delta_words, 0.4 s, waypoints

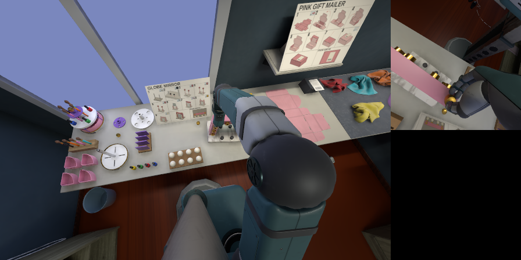R 122 630 346, 4 80 60, -6 60 -80, 16, tips 15 33 124, 24 63 125, 6 65 125. Base. Head 80 67. Camera 913, 0 92 39, 100 0 0

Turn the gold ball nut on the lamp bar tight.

R left 3 down 2 away 3 cw 32 close 15t500503499i499497499m500498499 B500500500 E500500
